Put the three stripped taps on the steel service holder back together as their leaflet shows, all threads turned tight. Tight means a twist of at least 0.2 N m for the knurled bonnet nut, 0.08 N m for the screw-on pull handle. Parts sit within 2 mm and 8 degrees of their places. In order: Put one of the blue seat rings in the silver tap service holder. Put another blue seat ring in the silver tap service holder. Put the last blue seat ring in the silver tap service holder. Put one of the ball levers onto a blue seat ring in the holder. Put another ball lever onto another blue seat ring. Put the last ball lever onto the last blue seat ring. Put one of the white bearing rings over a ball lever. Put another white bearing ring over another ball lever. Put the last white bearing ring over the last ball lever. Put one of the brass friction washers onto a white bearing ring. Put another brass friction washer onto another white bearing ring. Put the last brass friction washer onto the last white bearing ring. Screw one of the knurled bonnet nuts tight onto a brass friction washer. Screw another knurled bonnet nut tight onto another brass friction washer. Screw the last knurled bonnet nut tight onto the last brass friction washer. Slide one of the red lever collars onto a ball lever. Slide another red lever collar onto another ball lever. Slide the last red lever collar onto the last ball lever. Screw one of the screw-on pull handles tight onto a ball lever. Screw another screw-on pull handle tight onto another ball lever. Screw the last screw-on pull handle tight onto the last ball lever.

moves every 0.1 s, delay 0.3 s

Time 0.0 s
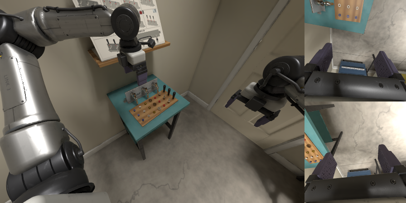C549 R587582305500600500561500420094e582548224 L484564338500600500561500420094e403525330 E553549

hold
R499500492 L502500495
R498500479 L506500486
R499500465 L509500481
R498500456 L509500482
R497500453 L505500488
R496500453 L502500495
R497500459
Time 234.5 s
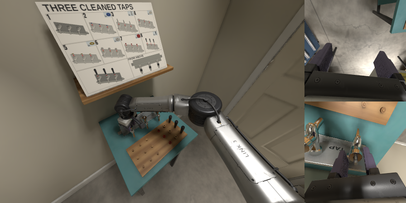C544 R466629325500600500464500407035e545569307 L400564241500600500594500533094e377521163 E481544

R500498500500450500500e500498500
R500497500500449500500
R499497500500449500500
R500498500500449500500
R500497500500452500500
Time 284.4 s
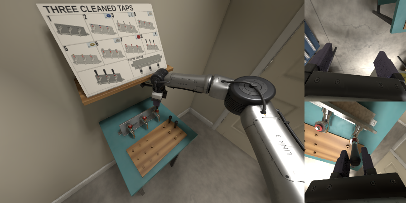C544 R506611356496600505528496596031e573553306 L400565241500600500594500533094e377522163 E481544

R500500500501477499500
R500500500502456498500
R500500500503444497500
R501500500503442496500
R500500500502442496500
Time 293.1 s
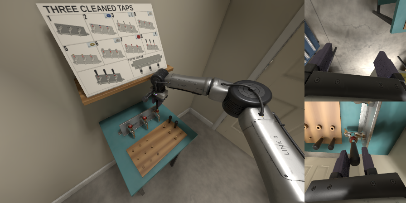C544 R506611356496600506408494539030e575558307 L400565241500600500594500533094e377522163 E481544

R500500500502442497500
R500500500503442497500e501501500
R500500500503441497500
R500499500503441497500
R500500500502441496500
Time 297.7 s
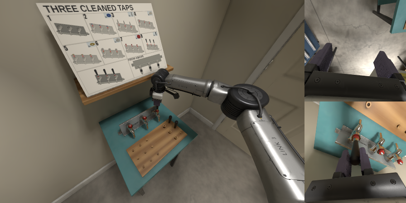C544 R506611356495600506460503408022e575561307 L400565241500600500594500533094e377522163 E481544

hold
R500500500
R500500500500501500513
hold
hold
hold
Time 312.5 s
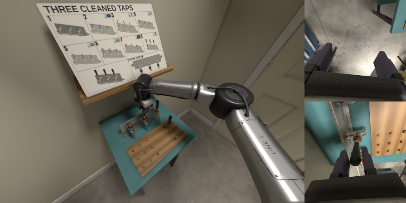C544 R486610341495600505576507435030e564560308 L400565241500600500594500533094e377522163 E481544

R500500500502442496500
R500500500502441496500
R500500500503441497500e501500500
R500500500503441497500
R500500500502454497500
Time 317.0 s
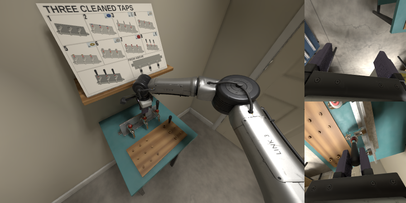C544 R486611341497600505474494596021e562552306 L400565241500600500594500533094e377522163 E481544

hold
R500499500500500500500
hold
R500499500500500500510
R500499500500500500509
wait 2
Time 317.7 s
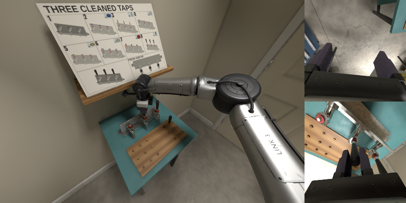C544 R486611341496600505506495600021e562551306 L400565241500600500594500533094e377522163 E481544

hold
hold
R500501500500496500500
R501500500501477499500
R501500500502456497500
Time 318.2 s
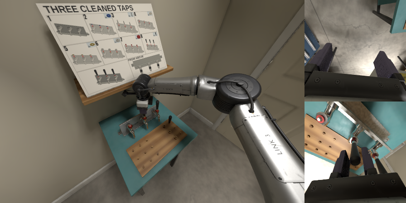C544 R486611341496600505506495600030e562551306 L400565241500600500594500533094e377522163 E481544

R500500500502444496500
R500500500502442496500e500504501
R500500500502442497500
R500500500502441497500
R500501500502441497500
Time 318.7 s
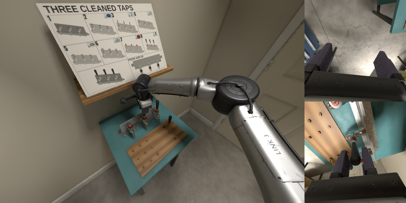C544 R486611341497600506447494584030e562553307 L400565241500600500594500533094e377522163 E481544

R500500500503441497500
R500500500503441497500
R500500500502442496500e500501500
R500500500502442496500
R499499500502441496500
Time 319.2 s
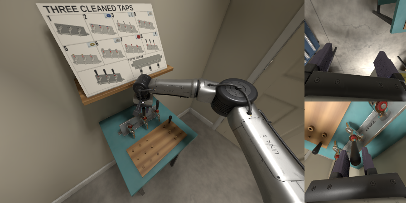C544 R486611341496600506401497486030e564557307 L400565241500600500594500533094e377522163 E481544

R500500500502441497500
R500500500502442497500
R500501500502442497500
R500501500503441497500
R500500500503441497500
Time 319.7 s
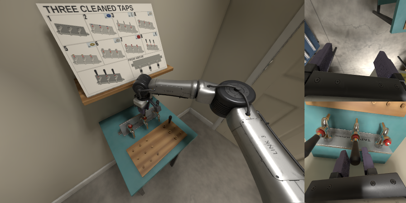C544 R486611341496600506462504408030e564559308 L400565241500600500594500533094e377522163 E481544

R500499500502442496500e499500500
R500500500502442496500
R500500500502441496500
R500501500502441497500
R500500500502441497500
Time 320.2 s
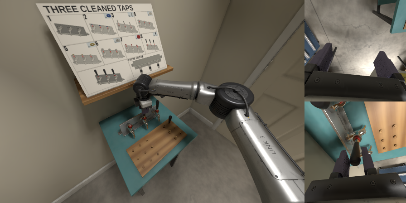C544 R486611341496600506561507421030e564560308 L400565241500600500594500533094e377522163 E481544

R500500500502442497500
R500500500503442496500
R500500500503441496500e499500500
R500500500502441496500
R500500500502441497500
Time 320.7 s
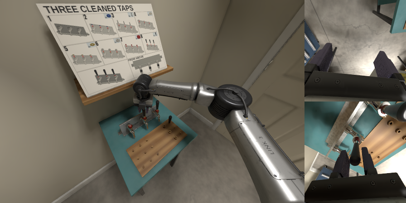C544 R487610346496600505599503512030e565562313 L400565247500600500595500532094e376521169 E481544

R500500500502445497500
R500500500501465498500
R500500500501486499500
hold
R500500500500500500500
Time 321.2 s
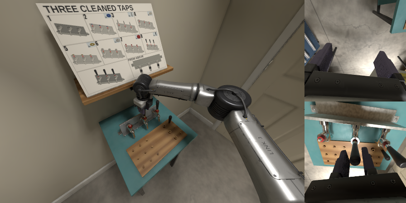C544 R486611341496600505549497587030e564563308 L400565241500600500594500533094e377522163 E481544

hold
R500500500500500500470
hold
hold
hold
hold
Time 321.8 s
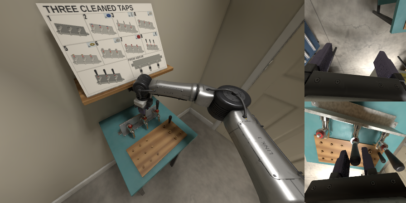C544 R486611341496600506548497588030e564563308 L400565241500600500594500533094e377522163 E481544

hold
R500500500500504500500
R500500500499523501500
R500500500498544503500
R500500500498556504500e499495500
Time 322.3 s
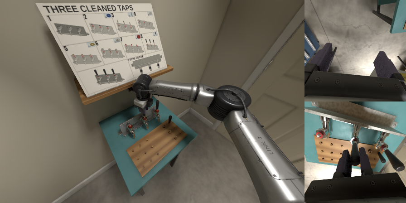C544 R486611341496600505548497588021e564563308 L400565241500600500594500533094e377522163 E481544

R500500500497558504500
R499500500497559504500
R499500500497559505500
R500500500498559505500
R500500500498559505500
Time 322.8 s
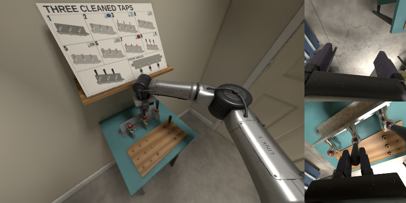C544 R486611341497600505599502514021e564562308 L400565241500600500594500533094e377522163 E481544

R500500501498558504500e502495499
R500500501498559504500
R500500501499559505500
R500500501499559505500
R500500501498558504500
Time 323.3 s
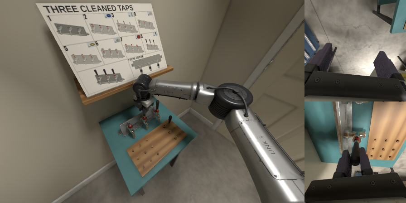C544 R486611341497600505562506422021e564560308 L400565241500600500594500533094e377522163 E481544

R500500500498558504500
R500500500498559504500e500493499
R501500500498559504500
R500500500497559504500
R500500499497559504500
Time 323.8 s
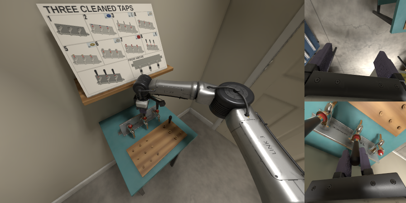C544 R487611346496600507462504407021e565558312 L400565247500600500595500532094e376521169 E481544

R500500499497559504500
R500500499497559504500
R500500500497558504500
R500500500498558504500e500493498
R500500500498558504500
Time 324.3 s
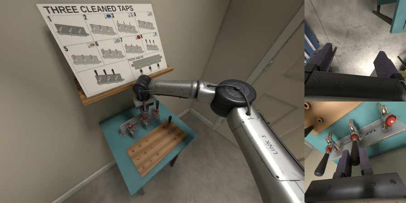C544 R487611346497600507401498486021e564556312 L400565247500600500595500532094e376521169 E481544

R500500500498559505500
R500500500498559505500
R500500500498559504500
R499500500498559504500
R500500500499555504500e499491498
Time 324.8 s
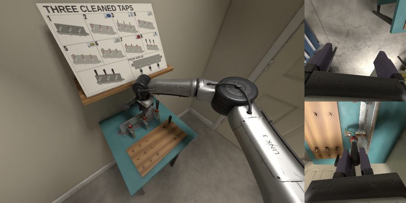C544 R486611341497600505438494578021e562554307 L400565241500600500594500533094e377522163 E481544

R500500500499536503500
hold
hold
hold
R500499500500500500510
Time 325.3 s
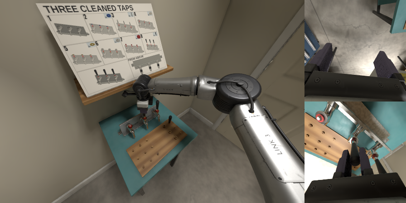C544 R486611341496600505506495600021e562551306 L400565241500600500594500533094e377522163 E481544

R500499500500500500509
hold
R500500500
R500500500500487499500
R500500500501465498500
R500500500502449497500
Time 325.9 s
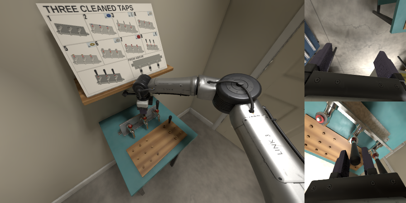C544 R486611341496600506506495600030e562551306 L400565241500600500594500533094e377522163 E481544

R500501500503443497500
R500500500503442497500
R500500500502441496500
R500500500502441496500
R500500500502441496500
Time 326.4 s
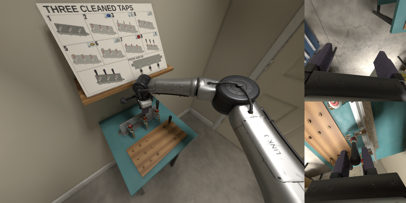C544 R486611341496600506439493579030e563554307 L400565241500600500594500533094e377522163 E481544

R500500500502441497500e502501500
R500500500503441497500
R500500500503442497500
R500501500502442496500
R500500500502441496500
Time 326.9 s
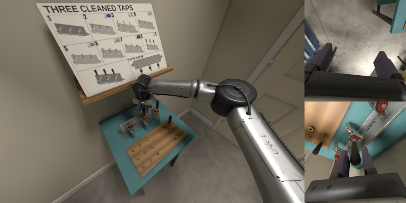C544 R486611341496600506401497486030e563556307 L400565241500600500594500533094e377522163 E481544

R500500500502441497500
R500500500502441497500
R500500500503441497500
R500500500503441496500
R500500500502442496500e500501500
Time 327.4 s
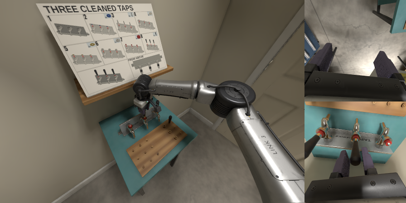C544 R486611341496600506453503412030e564559308 L400565241500600500594500533094e377522163 E481544

R500500500502442496500
R500500500502442497500
R500501500502441497500
R500500500502441497500
R500500500503441496500
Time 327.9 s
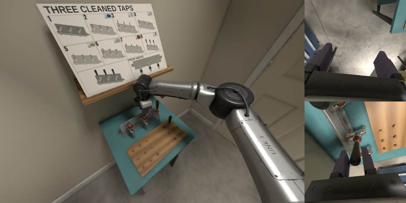C544 R487611346496600506560507420030e565561312 L400565247500600500595500532094e376521169 E481544

R500500500503442496500
R500500500502442496500e498500500
R500500500502441497500
R500500500502441497500
R500500500502441496500
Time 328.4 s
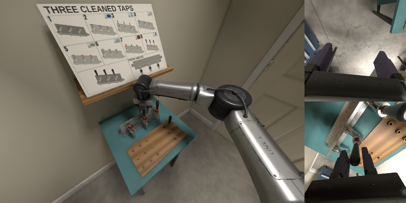C544 R487611346496600506599503512030e565562313 L400565247500600500595500532094e376521169 E481544

R500500500502454497500
R500500500501476499500
R500500500
hold
hold
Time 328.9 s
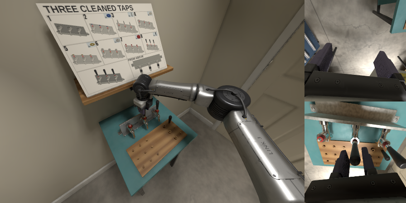C544 R486611341496600505549497587030e564564308 L400565241500600500594500533094e377522163 E481544

R500500500500500500470
hold
hold
hold
hold
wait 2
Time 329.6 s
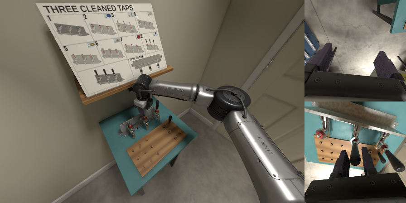C544 R486611341496600505547498588027e564564308 L400565241500600500594500533094e377522163 E481544

hold
R500500500500513500500
R500500500499535502500
R500500500498552503500e501494499
R500500500497557504500
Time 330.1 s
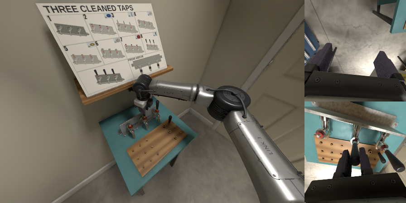C544 R486611341496600505553498585021e564564308 L400565241500600500594500533094e377522163 E481544

R499500500497558504500
R499500500497559504500
R500500500498559504500
R500500501498559504500
R500500501498559504500
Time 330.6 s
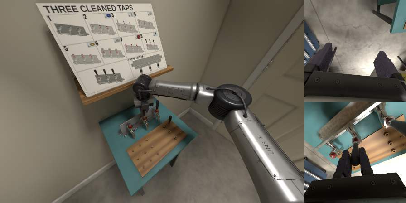C544 R486611341497600505600503504021e564562308 L400565241500600500594500533094e377522163 E481544

R499500501498559505500
R500500501498559505500e503494499
R500500501498558504500
R500500501498558504500
R500500501499559504500
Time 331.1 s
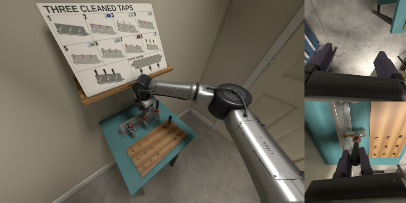C544 R486611341496600505553506415021e564561308 L400565241500600500594500533094e377522163 E481544

R500500500498559503500
R500500500498559503500
R500500500498559504500
R500500500497559504500
R500500500497558504500e499494499
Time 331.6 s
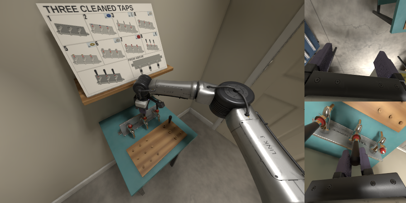C544 R486611341496600506454503411021e563559308 L400565241500600500594500533094e377522163 E481544

R500500500497558504500
R500499499497559504500
R500499500497559504500
R499499500498559504500
R499499500498558504500
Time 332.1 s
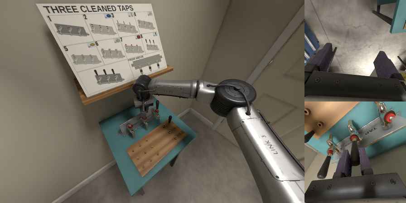C544 R487611346497600506400497496021e564556312 L400565247500600500595500532094e376521169 E481544

R499499500498558505500e500491498
R499499500498559505500
R499499500499559504500
R500499500498558504500
R500499501499546503500
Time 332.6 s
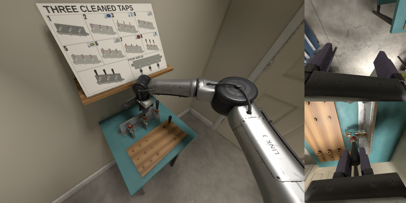C544 R486612341497600505446494584021e562553307 L400565241500600500594500533094e377522163 E481544

R500499500499525502500
hold
hold
hold
hold
